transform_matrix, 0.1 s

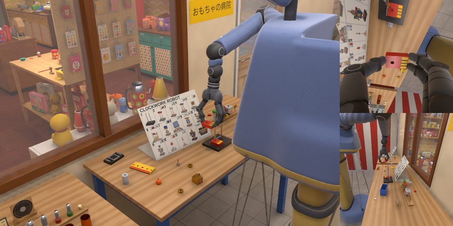R 493 -176 221, -1 20 -98, -100 -9 -1, 54, tips 0 -37 176, 15 39 178, -15 39 178. Base. Camera -387 1111 1000, 60 -68 -42, -76 -65 -5
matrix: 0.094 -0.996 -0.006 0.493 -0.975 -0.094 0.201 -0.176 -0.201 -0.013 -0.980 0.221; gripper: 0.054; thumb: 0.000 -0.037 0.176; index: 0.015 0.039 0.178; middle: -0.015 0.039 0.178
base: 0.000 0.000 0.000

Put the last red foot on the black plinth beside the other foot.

matrix: -0.001 -1.000 0.007 0.491 -0.981 0.002 0.195 -0.232 -0.195 -0.007 -0.981 0.237; gripper: 0.039; thumb: 0.000 -0.016 0.170; index: 0.015 0.022 0.174; middle: -0.015 0.019 0.174
